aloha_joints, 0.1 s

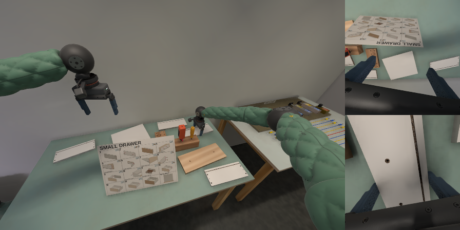R joints 76 31 -107 69 -93 63 -70, 911 -227 14, 0 0 -100, 93 36 0, 100. L joints 99 68 -84 131 102 -98 64, 567 302 486, 0 0 -100, 0 100 0, 110. Torso joints 828. Base. Camera 151 2 799, 78 0 -62, 0 -100 0
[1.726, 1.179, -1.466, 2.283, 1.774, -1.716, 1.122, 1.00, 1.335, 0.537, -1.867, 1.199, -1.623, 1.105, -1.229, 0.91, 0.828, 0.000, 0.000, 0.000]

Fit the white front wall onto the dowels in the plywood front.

[1.726, 1.179, -1.466, 2.284, 1.773, -1.716, 1.122, 1.00, 1.344, 0.543, -1.865, 1.211, -1.621, 1.114, -1.225, 0.82, 0.828, 0.000, 0.000, 0.000]
